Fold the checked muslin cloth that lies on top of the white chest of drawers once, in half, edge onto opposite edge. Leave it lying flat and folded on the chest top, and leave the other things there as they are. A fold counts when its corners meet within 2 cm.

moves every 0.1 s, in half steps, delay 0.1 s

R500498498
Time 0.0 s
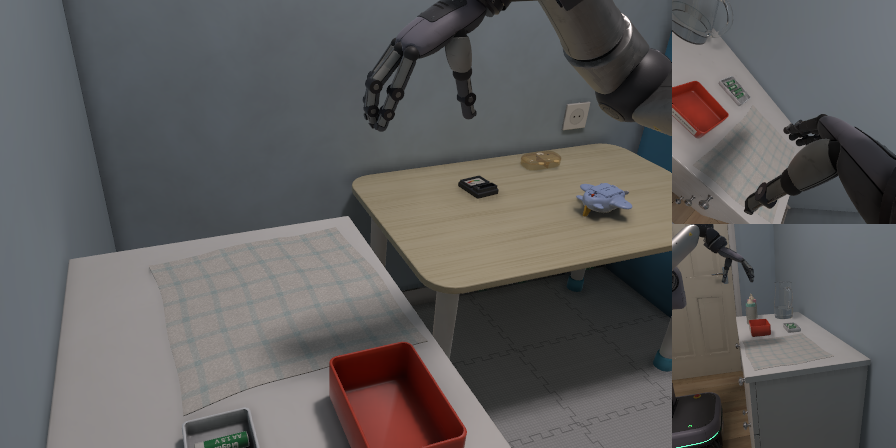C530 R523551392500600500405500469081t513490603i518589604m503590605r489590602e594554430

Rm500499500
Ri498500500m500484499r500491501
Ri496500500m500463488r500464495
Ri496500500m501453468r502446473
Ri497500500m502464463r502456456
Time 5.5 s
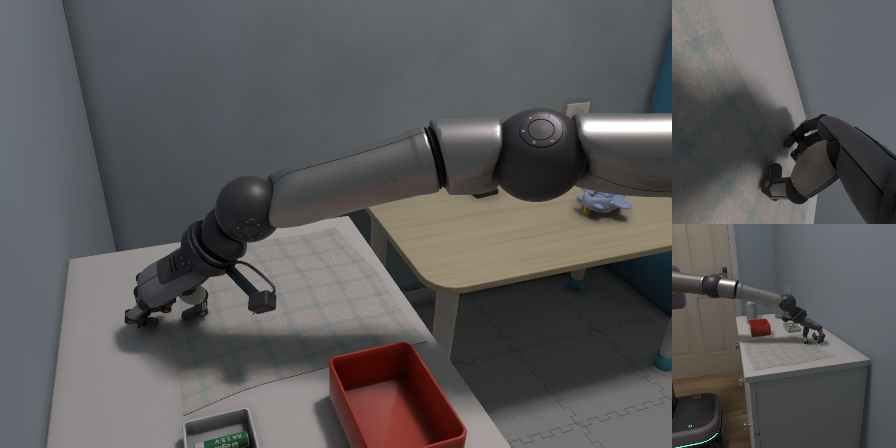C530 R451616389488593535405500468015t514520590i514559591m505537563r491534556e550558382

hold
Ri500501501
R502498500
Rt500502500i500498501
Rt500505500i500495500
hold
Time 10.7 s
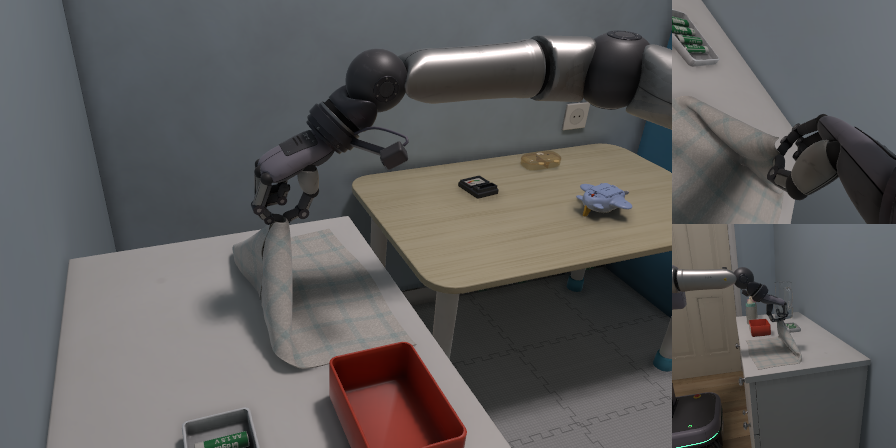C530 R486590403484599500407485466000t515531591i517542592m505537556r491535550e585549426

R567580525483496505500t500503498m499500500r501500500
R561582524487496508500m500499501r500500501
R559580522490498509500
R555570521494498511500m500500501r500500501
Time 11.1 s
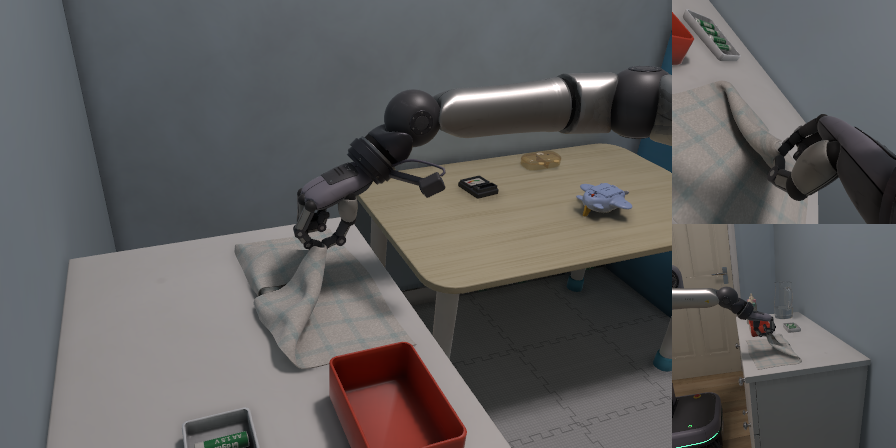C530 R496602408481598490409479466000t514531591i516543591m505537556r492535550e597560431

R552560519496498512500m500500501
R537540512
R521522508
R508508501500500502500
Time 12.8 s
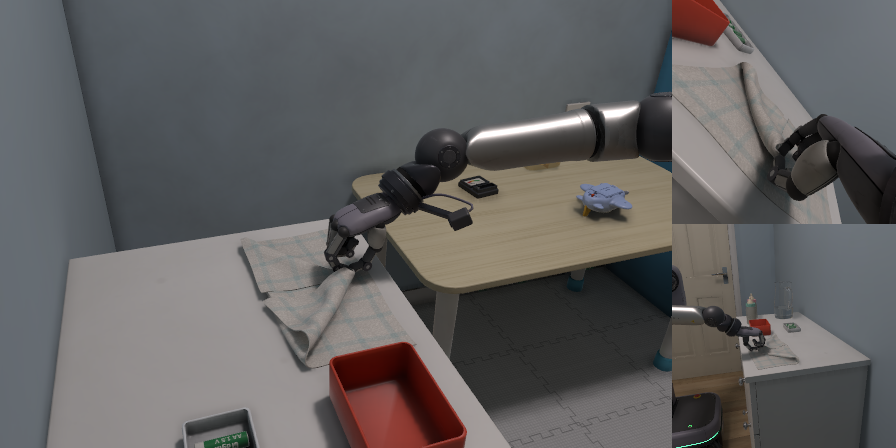C530 R504613411475596488410472465000t514531591i516543591m505536557r492535550e608569432

R510498502t500489501i498515500m500500505r500499504
R512492502r500500503
R510482502500498498500t500495500i499506500m500500503
R502466500506496491500t500498499
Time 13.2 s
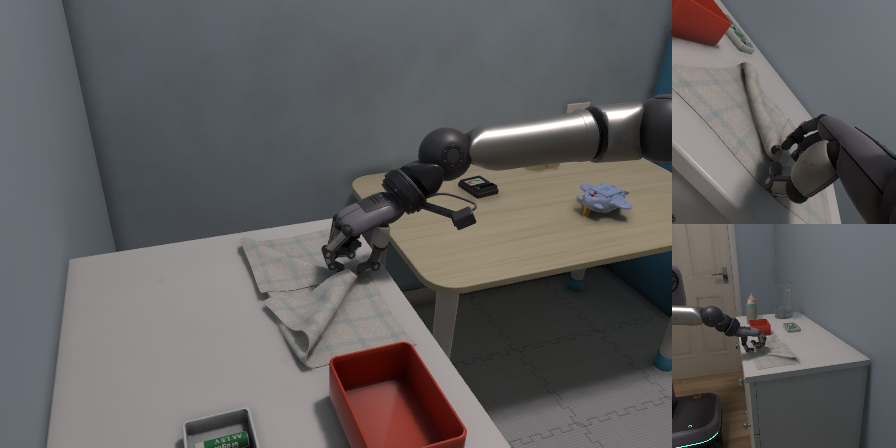C530 R505612411475596488410472465012t514521591i514556591m505536561r492534555e610569432

R490450496511492482500i500501500
R462438488514490474500
R435434479517488468500
R408448471517488468500
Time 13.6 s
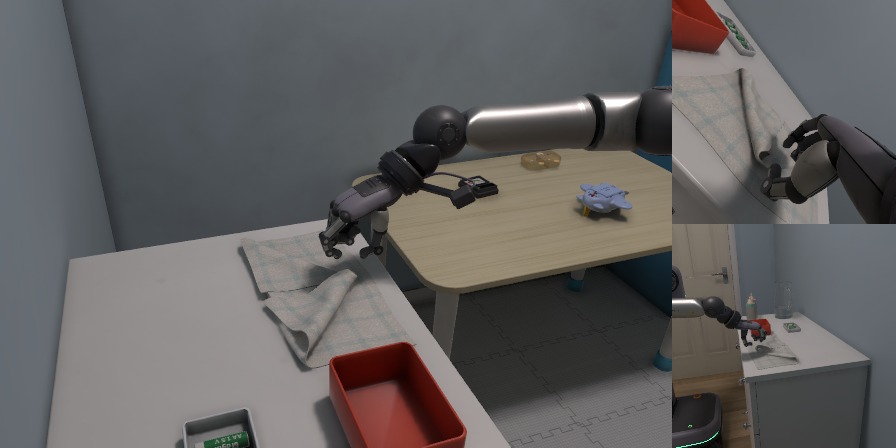C530 R504606411483598491410481461015t514520590i514559592m505536562r492534555e606565432

R392468466517488468500
R386496465517488468500
R390518466519488469500
R414534470519488471500
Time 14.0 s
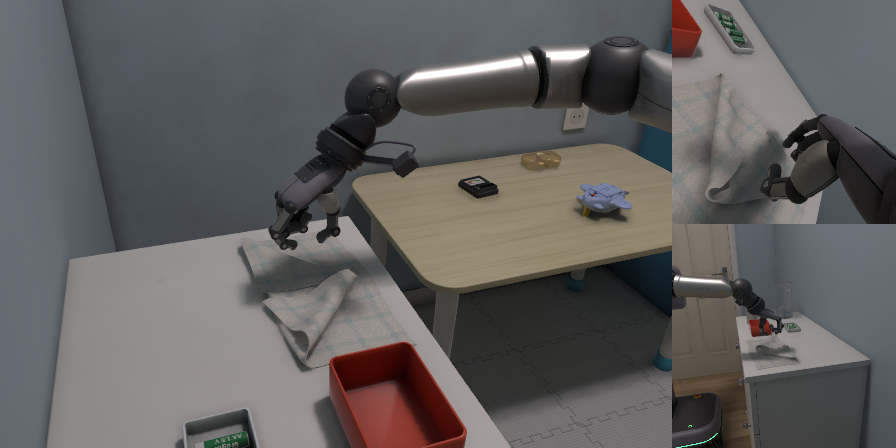C530 R489600407502600500411502454015t514520590i514559592m505536562r492534555e582548424

R441538476518488475500
R470528483511492482500
R489514492
hold
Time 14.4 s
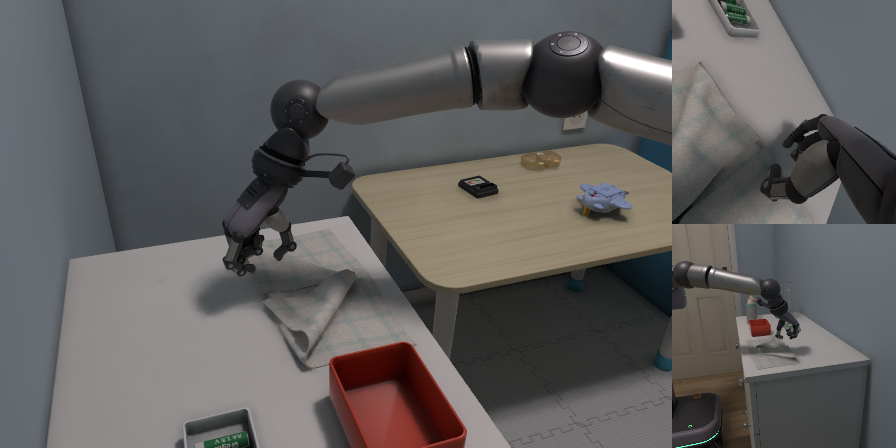C530 R478606404517598510416520449015t514520590i514559592m505536562r492534555e562545406

R502498500502500500500
hold
hold
hold
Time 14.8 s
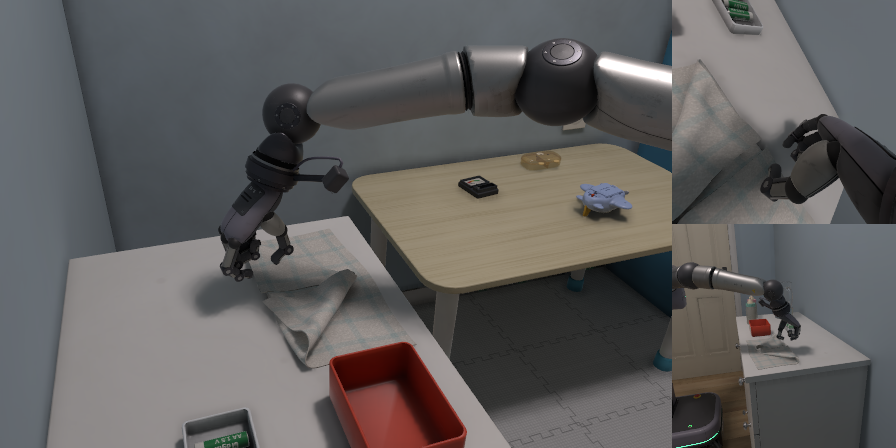C530 R478607403519598511417522449015t514520590i514559592m505536562r492534555e560546404

hold
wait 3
R504522499
R504544499
R506550499
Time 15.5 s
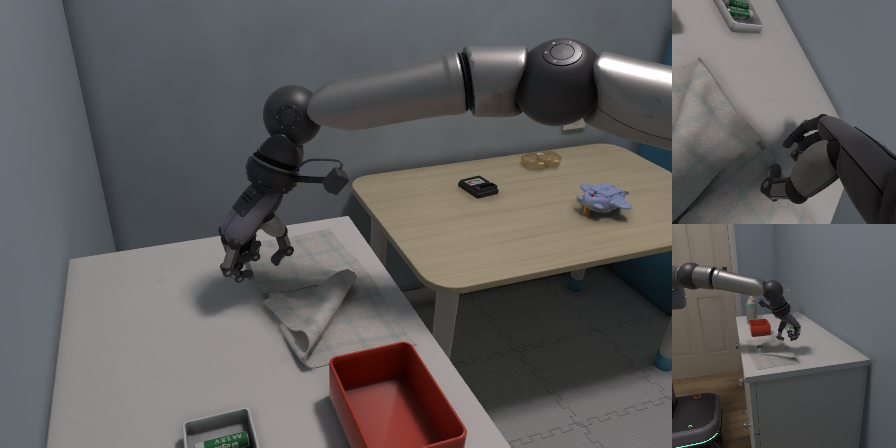C530 R478608404519598511417522449015t514520590i514559592m505536562r492534555e560546404

R506540499
R508522501
R512510504
R515502507
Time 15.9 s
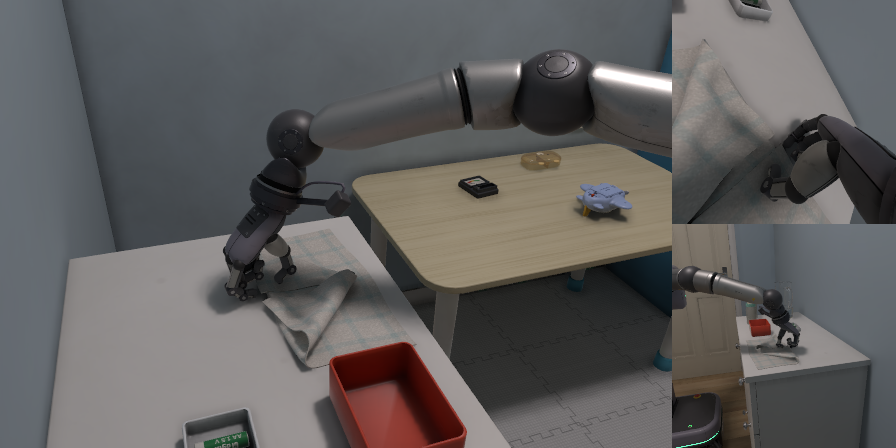C530 R479615404519598511417522449015t514520590i514559592m505536562r492534555e560549404

R519498509
R517494509
R513490504
R512486504
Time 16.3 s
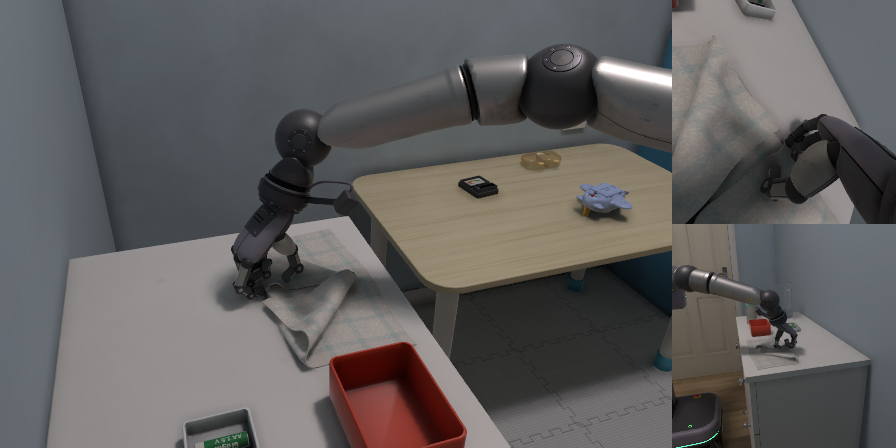C530 R481615405519598511417522449015t514520590i514559592m505536562r492534555e562548407

R510484502
R508486501
hold
hold
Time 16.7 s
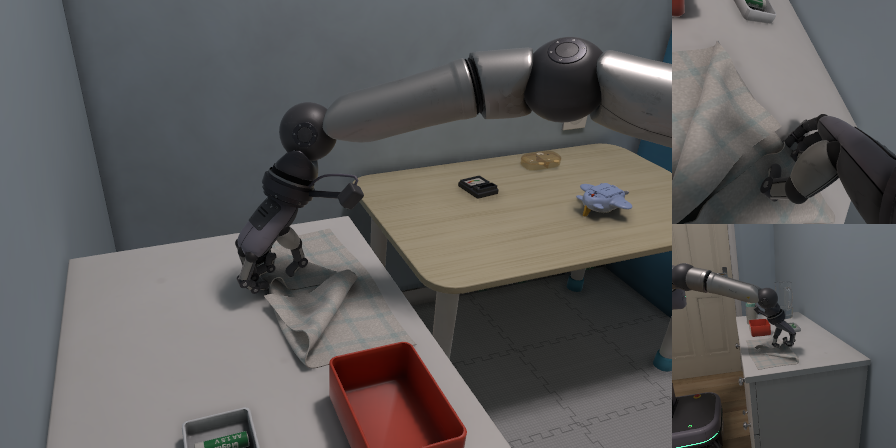C530 R482613406519598511417522449015t514520590i514559592m505536562r492534555e564547409

R502498498
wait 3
Rt500504500i500496500
Rt500505500i500495500
hold
Ri500495500
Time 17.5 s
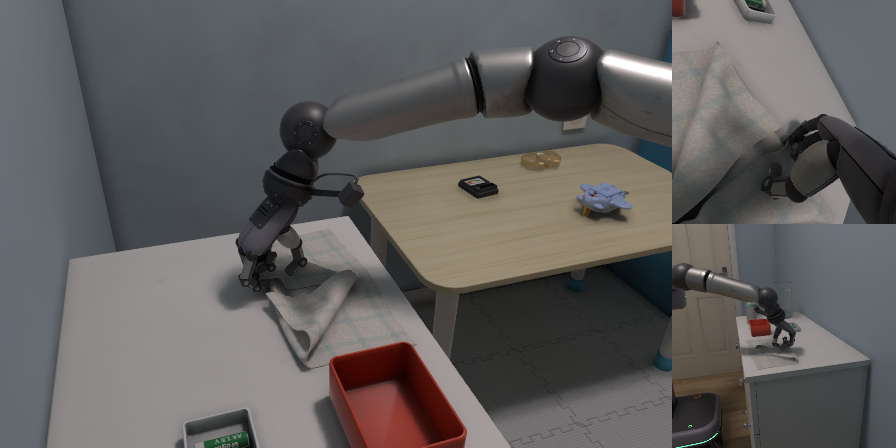C530 R482613406519598511417522449011t514522591i514556592m505536562r492534555e564547409

Rt500502500i500495500
Ri500495500
Rt500502500i500495500
Rt501503500i501495500
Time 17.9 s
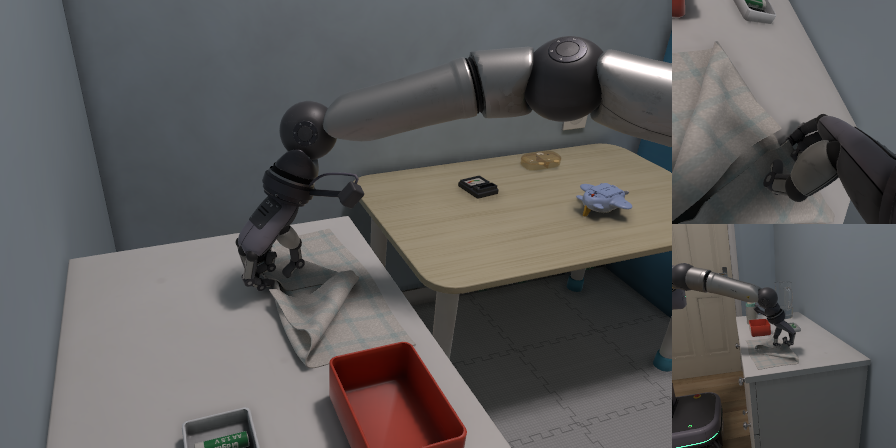C530 R482613406519598511417522449006t514525591i515551592m505536562r492534555e564547409

Ri501495500
Rt500503500i501495500
Rt500504500i501495499
Rt500504500i501495499
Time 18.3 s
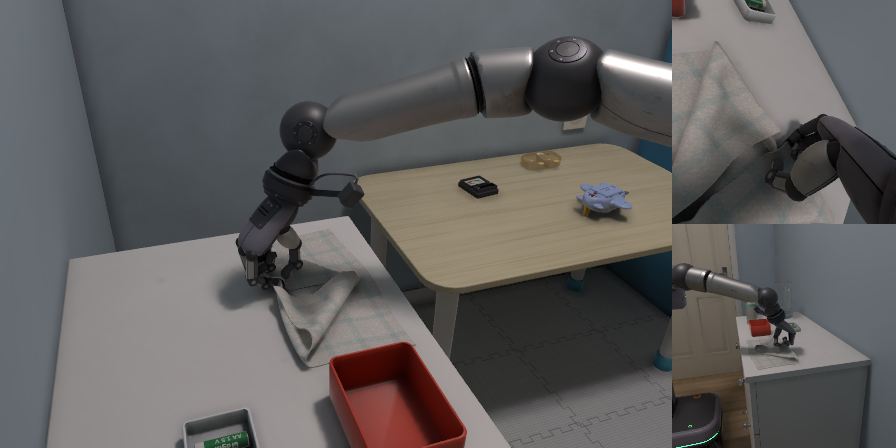C530 R482613406519598511417522449000t515528591i516545592m505536562r492534555e564547409

Rt500504500i500495498
Rt500505499
Rt500502498i500498498
Rt500505497i501495496m500500499r500500499
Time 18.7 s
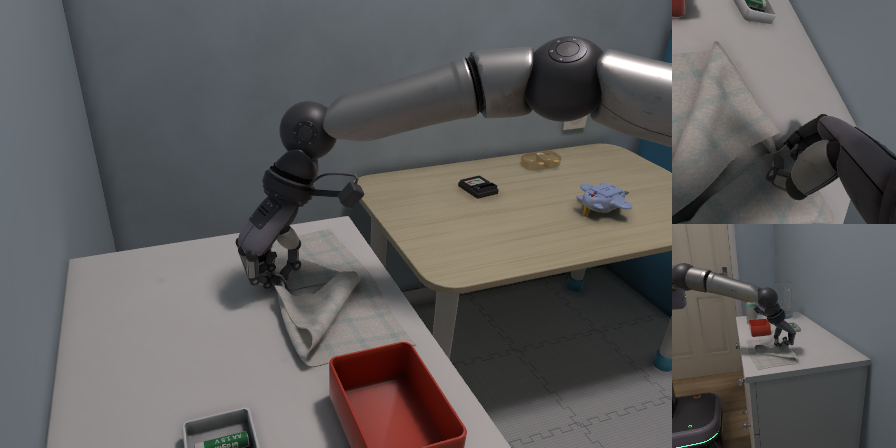C530 R482613406519598511417522449000t515530591i516543592m505536562r492534555e564547409

Ri501494496m500500497r500500497
R502488498
R502478500m500500497
R503462505m500500497r500500498
R505454507r500500498e511490510
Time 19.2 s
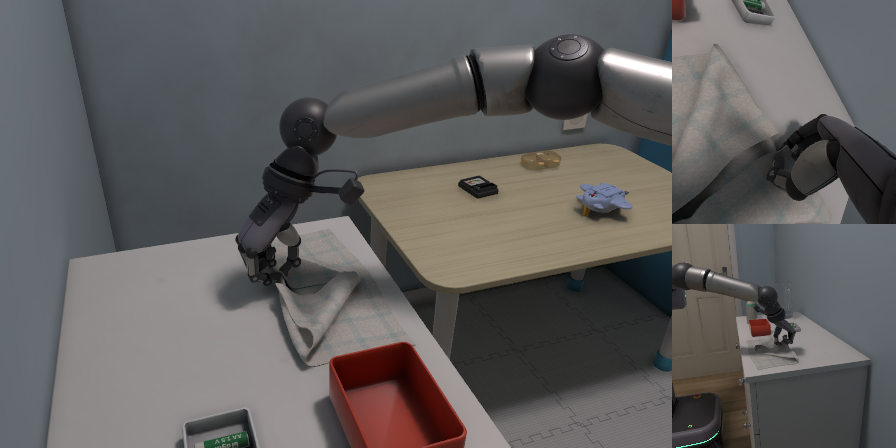C530 R482611406519598511417522449000t515530591i516543592m506536559r492534552e564546409

R505462507m500500497r500500498e511496510
Rr500500498e507496505
Rm500500498
Rm500501498r500501498
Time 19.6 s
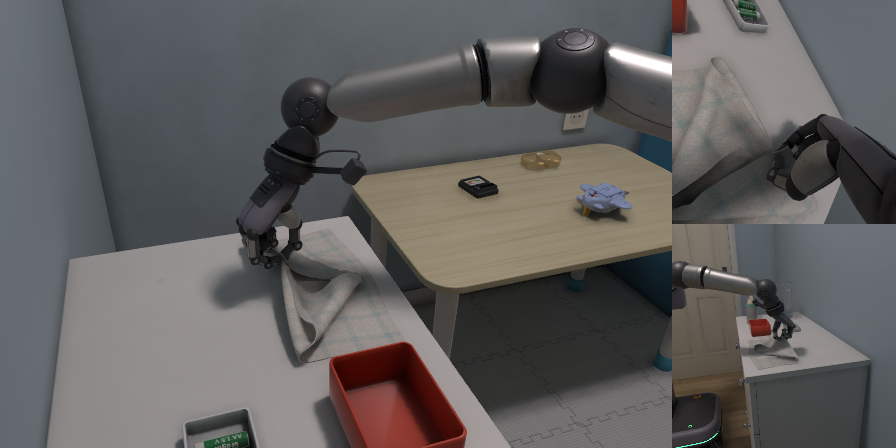C530 R483606407519598511417522449000t515530591i516543592m506537556r492534550e566545410

R502498498
hold
R500504498r500501499
R497516493
R491528490
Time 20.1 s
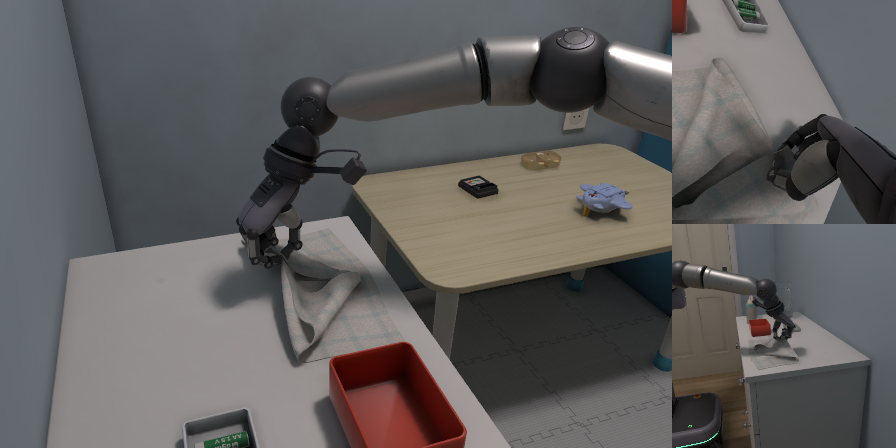C530 R483606407519598511417522449000t515530591i516543592m506538554r492535548e566544410

R490534488
R490532488i501495497m500500501r500500501
R493520493t500502498i500500498m500500502r500499503
Rt500497499i499507499m500499505r500499504
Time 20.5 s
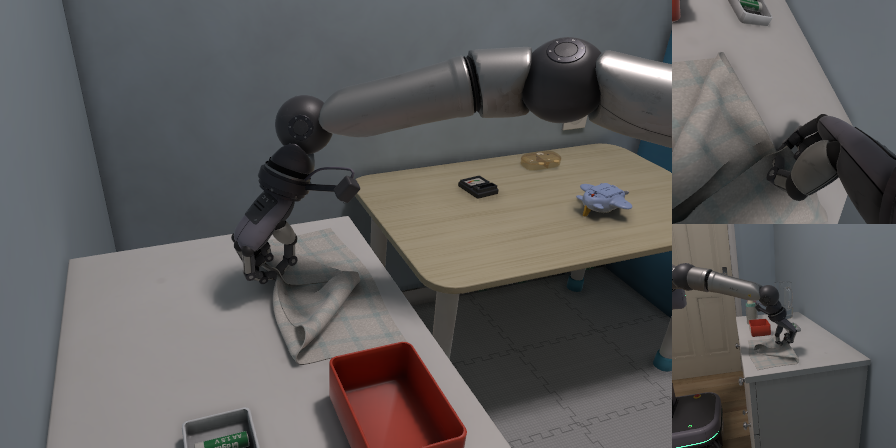C530 R481612406519598511417522449000t515530591i516543592m506538554r492536548e563547408

Rt500495500i499510500m500499507r500499505
Ri499510501r500499505
Ri499505501m499500504
hold
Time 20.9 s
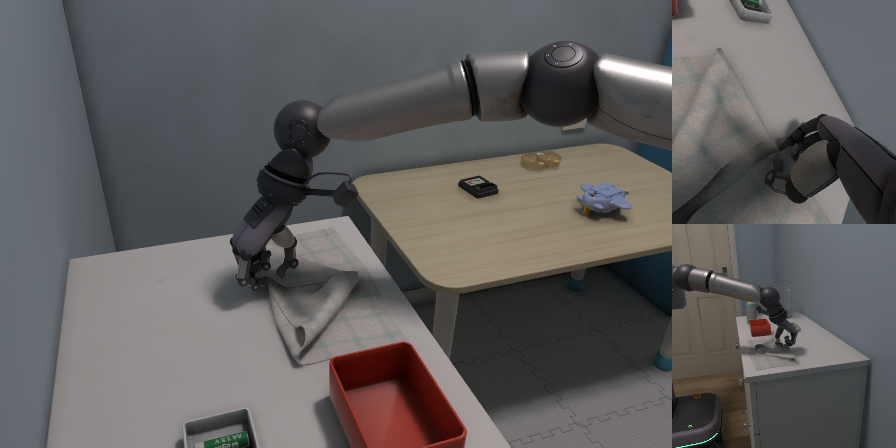C530 R481612405519598511417522449006t515526590i515553592m506536561r492534554e562547407

Rm500500501
hold
R502496498
R502492498
R502488498
R504486501
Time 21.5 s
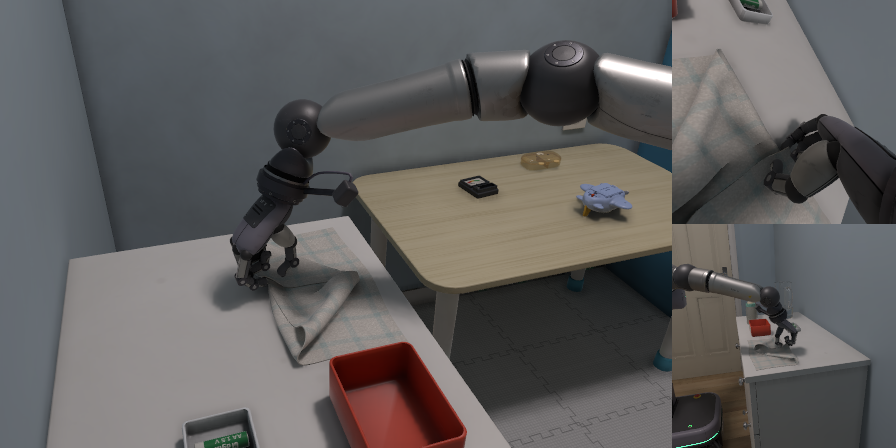C530 R481612405519598511417522449007t515525591i515554592m506536562r492534555e562547407

hold
hold
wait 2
R500502500
R499506504
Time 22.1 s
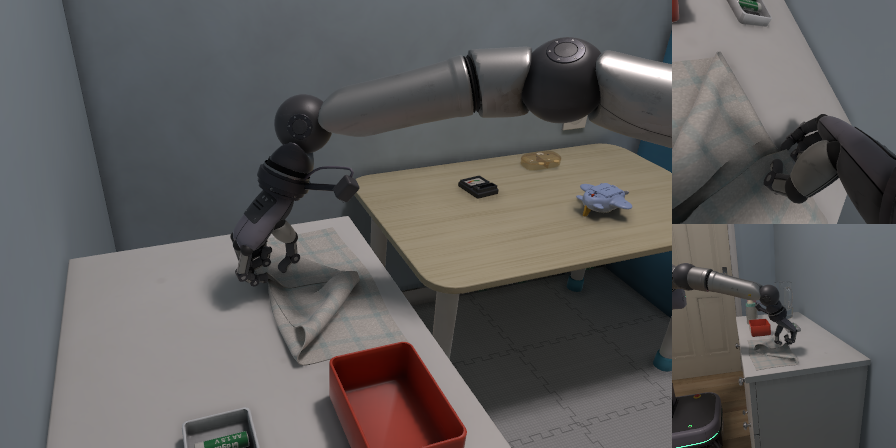C530 R481611406519598511417522449007t515525591i515554592m506536562r492534555e563547408

R499506508
R500504510
R502496511
R505490507
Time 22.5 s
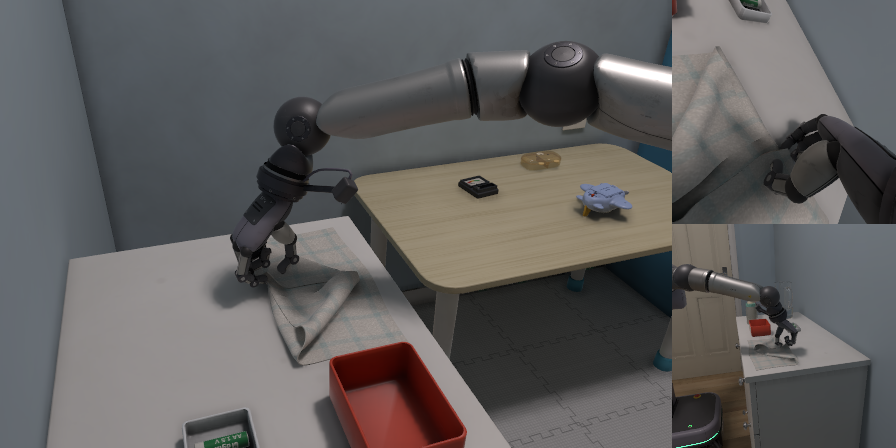C530 R480612407519598511417522449007t515525591i515554592m506536562r492534555e562547407

hold
R504492501
hold
hold
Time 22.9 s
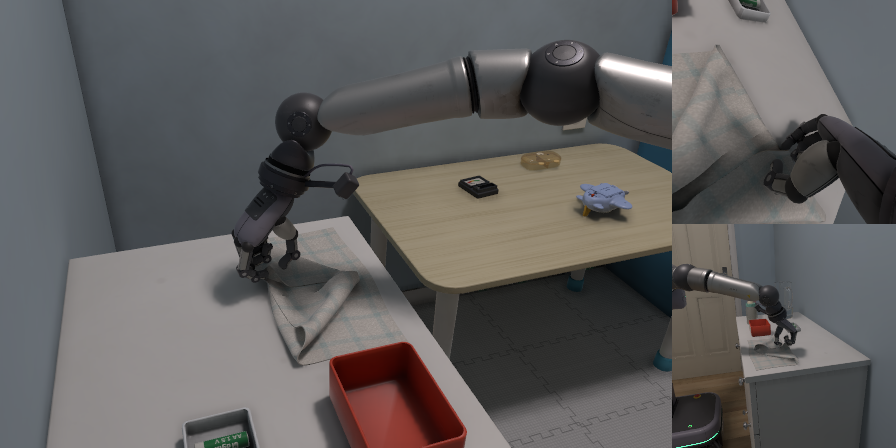C530 R481611408519598511417522449007t515525591i515554592m506536562r492534555e563547407

hold
Rt500505500i501494500
hold
Ri501494500
Rt500502500i501494500
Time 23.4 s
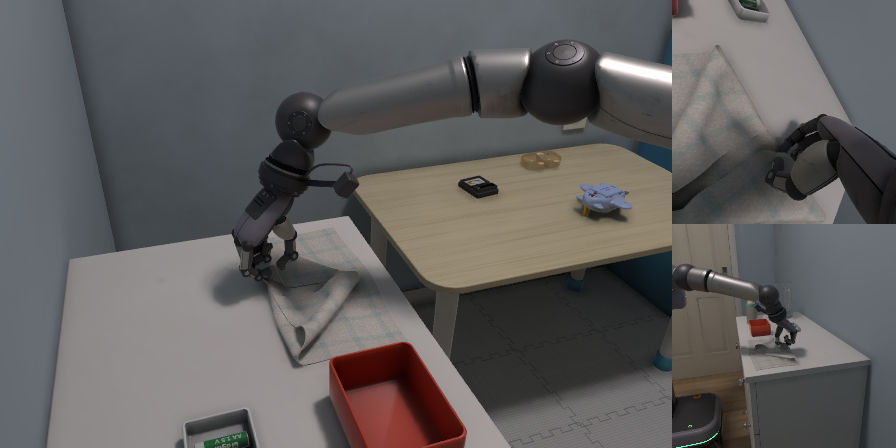C530 R481611408519598511417522449001t515529591i515549592m506536562r492534555e563547407

Rt500502500i501494499
Rt500503500i501494499
Rt500503500i500495499
Rt500504500i500496499
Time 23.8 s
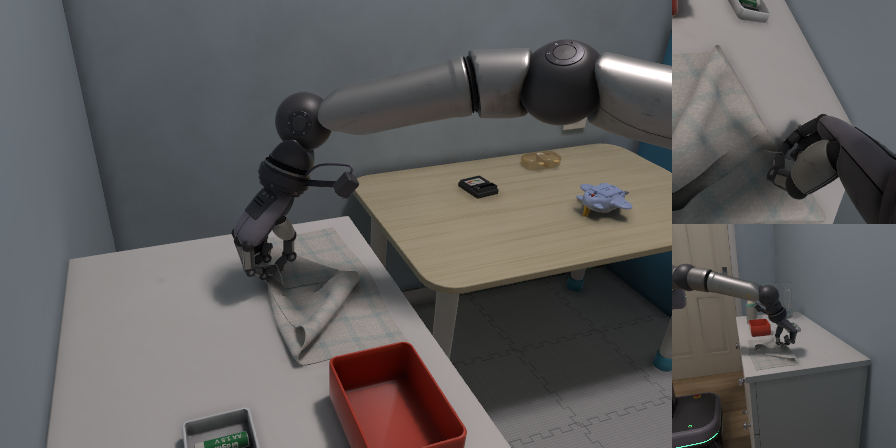C530 R481611408519598511417522449000t515531591i516543592m506536562r492534555e563547407

Rt500505499i500496498
Rt500502499i500497498
Rt501505497i501495496m500500498r500500499
Ri502494495m500500497r500500497
hold
Rm500500497
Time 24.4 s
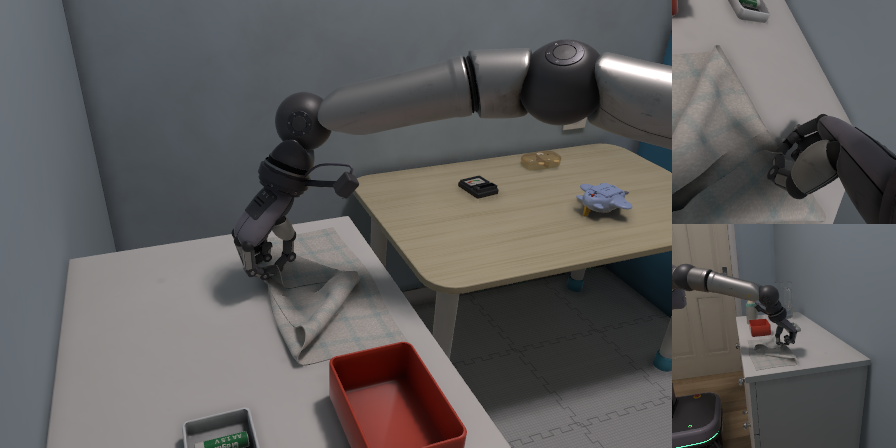C530 R481611408519598511417522449000t515532591i519542592m506536560r492534553e563547407

R502494498i497496497m500500497r500500498
R502486500r500500498
R504476503m500500497r500500498
R507468507i501495497r500500498
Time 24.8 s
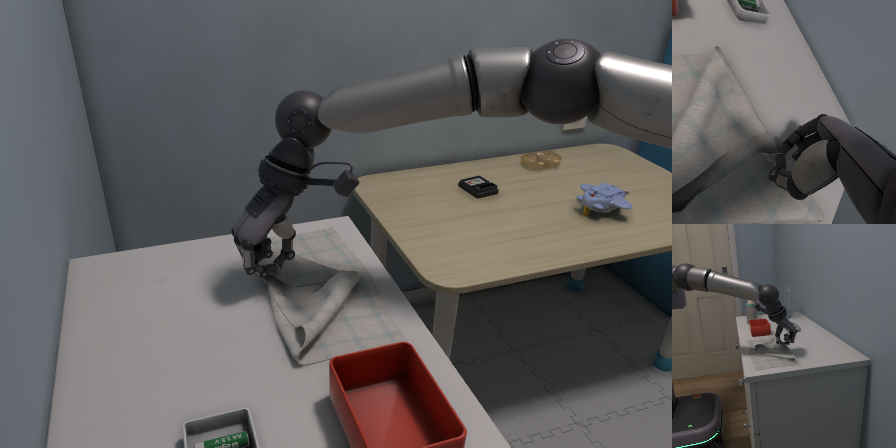C530 R481610408519598511417522449000t513532591i516542591m506536557r492534551e563547408

R509470510r500501498
Rm500501498
hold
R502496500r500501499
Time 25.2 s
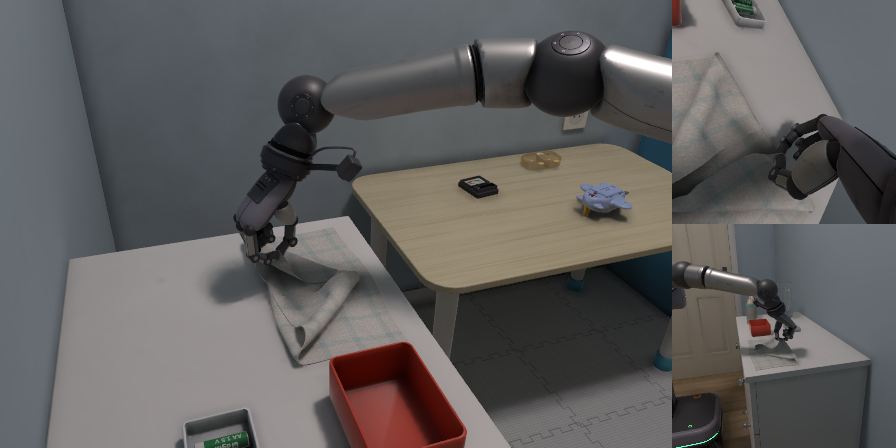C530 R482606409519598511417522449000t514532591i518542591m506537554r492535549e564545409

hold
hold
R509484510499498506500
R514470523500494510500
R522460540497492518500
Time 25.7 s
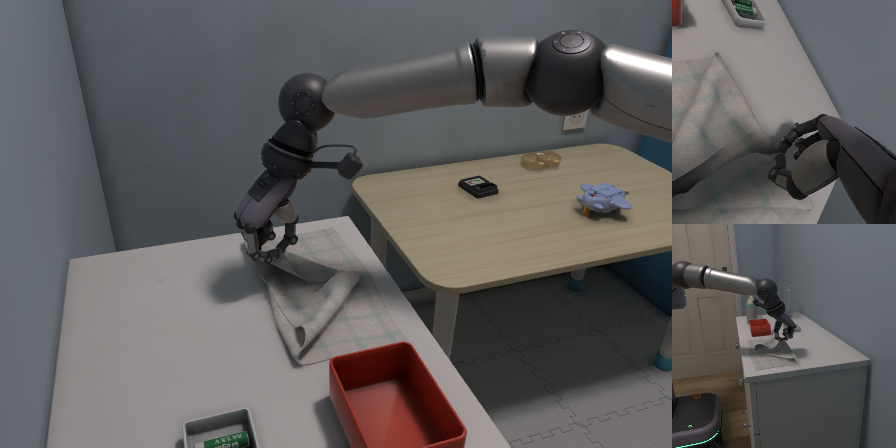C530 R482605410518598511417521449000t514532591i518542591m506538554r492536548e564545409

R528458551497490520500
R534464566494490523500
R538474577494488523500
R544490586492490525500
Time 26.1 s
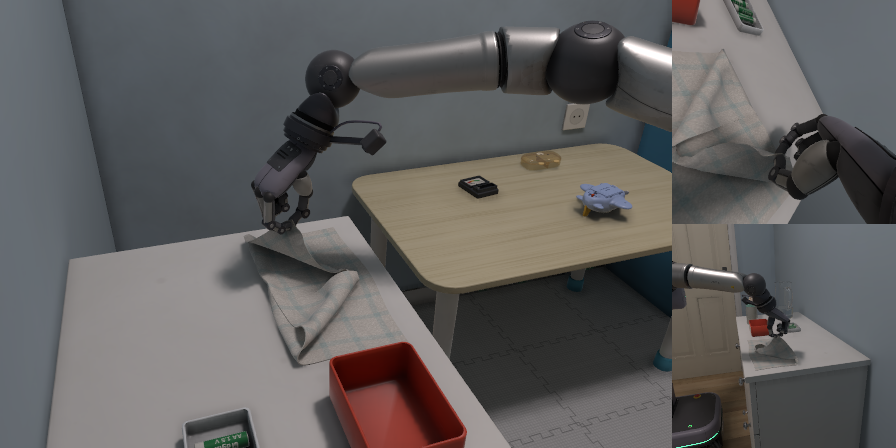C530 R486599419506599510418510444000t514532591i518542591m506538554r492536548e572544417

R546506591491490527500
R544526588489490529500
R540540580489490529500
R534554564486490526500
